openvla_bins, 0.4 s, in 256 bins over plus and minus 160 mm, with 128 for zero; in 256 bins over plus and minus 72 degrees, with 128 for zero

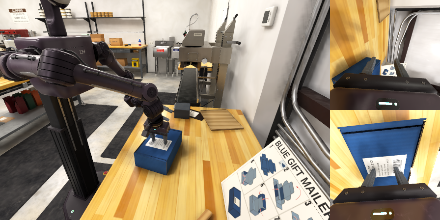R -27 150 790, 10 75 65, -93 -16 32, 54. L 23 32 941, 88 43 -17, 28 -79 -54, 54. Base. Camera 596, 0 -89 -46

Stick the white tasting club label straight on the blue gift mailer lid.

128 130 129 128 128 128 124 128 128 128 128 128 128 125 128 128 128
